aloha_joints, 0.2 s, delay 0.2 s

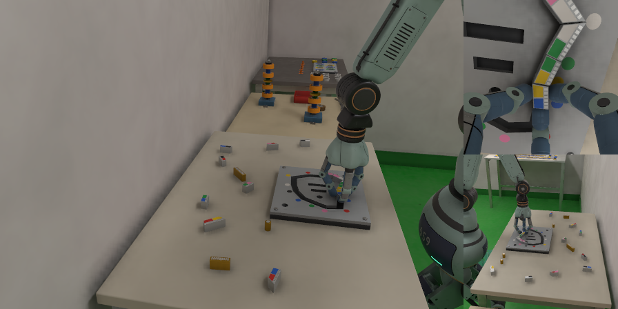R joints 6 4 141 -8 25 -141, 269 -49 33, 0 -7 -100, -79 61 -5, 16, tips 0 -17 147, 15 8 146, -12 7 146. Torso joints 231. Base. Camera 574 731 484, -5 -91 -40, -100 5 0
[0.105, 0.062, 2.468, -0.131, 0.440, -2.463, 0.11, 0.000, -0.017, 0.147, 0.015, 0.008, 0.146, -0.012, 0.007, 0.146, 0.231, 0.000, 0.000, 0.000]

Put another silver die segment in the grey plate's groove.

[0.105, 0.063, 2.469, -0.132, 0.438, -2.462, 0.23, 0.000, -0.024, 0.147, 0.022, 0.012, 0.146, -0.021, 0.011, 0.146, 0.231, 0.000, 0.000, 0.000]
